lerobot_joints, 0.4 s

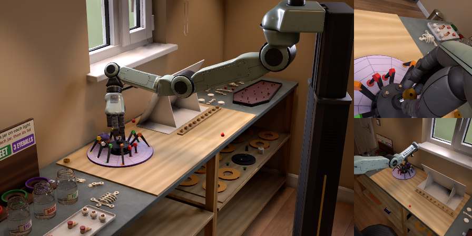R joints 19 60 38 35 -113 -108, 714 -116 111, -1 0 -100, -15 99 1, 17, tips 19 37 148, 31 72 150, 8 75 149, -13 51 67. Torso joints 548. Base. Camera 281 1857 979, 9 -92 -37, -100 -10 1
{"j1.pos": 19.3, "j2.pos": 59.8, "j3.pos": 37.9, "j4.pos": 35.4, "j5.pos": -113.1, "j6.pos": -108.1, "grip.pos": 15, "thumb_x.pos": 19.0, "thumb_y.pos": 37.4, "thumb_z.pos": 148.3, "index_x.pos": 31.2, "index_y.pos": 72.4, "index_z.pos": 149.9, "middle_x.pos": 7.9, "middle_y.pos": 74.7, "middle_z.pos": 149.4, "ring_x.pos": -13.4, "ring_y.pos": 51.5, "ring_z.pos": 67.4, "t1.pos": 548.3, "forward.pos": 0.0, "left.pos": 0.0, "turn_left.pos": 0.0}

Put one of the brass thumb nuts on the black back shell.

{"j1.pos": 19.4, "j2.pos": 60.0, "j3.pos": 36.2, "j4.pos": 35.4, "j5.pos": -112.0, "j6.pos": -109.0, "grip.pos": 2, "thumb_x.pos": 20.5, "thumb_y.pos": 51.0, "thumb_z.pos": 144.3, "index_x.pos": 29.8, "index_y.pos": 64.9, "index_z.pos": 147.7, "middle_x.pos": 7.7, "middle_y.pos": 67.9, "middle_z.pos": 147.0, "ring_x.pos": -13.3, "ring_y.pos": 51.1, "ring_z.pos": 67.6, "t1.pos": 548.3, "forward.pos": 0.0, "left.pos": 0.0, "turn_left.pos": 0.0}
